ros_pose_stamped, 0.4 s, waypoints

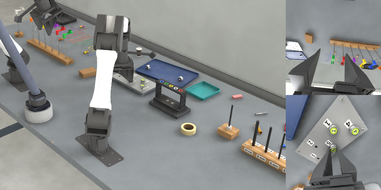R 418 -29 33, -1 0 -100, -48 -88 1, 19. L 215 318 189, 32 -1 -95, 1 100 -1, 75. Camera -579 -1245 885, 57 65 -51, 76 -65 3
right_pose: {position: {x: 0.4180, y: -0.0291, z: 0.0327}, orientation: {x: 0.968, y: -0.249, z: -0.005, w: 0.003}}
right_gripper: {position: 0.0189}
left_pose: {position: {x: 0.2148, y: 0.3175, z: 0.1891}, orientation: {x: 0.002, y: 0.987, z: -0.005, w: 0.163}}
left_gripper: {position: 0.0750}

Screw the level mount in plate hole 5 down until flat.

right_pose: {position: {x: 0.4168, y: -0.0301, z: 0.0326}, orientation: {x: 0.800, y: -0.600, z: -0.007, w: 0.008}}
right_gripper: {position: 0.0144}
left_pose: {position: {x: 0.2148, y: 0.3174, z: 0.1888}, orientation: {x: 0.002, y: 0.987, z: -0.005, w: 0.163}}
